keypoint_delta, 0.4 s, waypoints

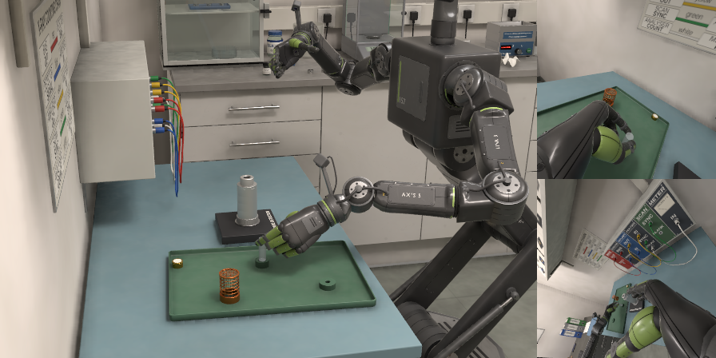R 74 374 1922, 30 6 -95, -92 27 -28, 96, tips 15 -12 123, 21 106 124, 4 106 125, -13 107 122, -28 104 102. L -11 652 1348, -73 57 38, 47 1 88, 3, tips 15 -34 124, 16 -60 125, 6 -44 70, -10 -40 62, -21 -39 56. Base. Camera 1519, 0 36 93, 100 0 0

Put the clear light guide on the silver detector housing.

R500500500 L490443549498499496503499504t502487496i502512496m500500496r500500496l500500498 B500500500
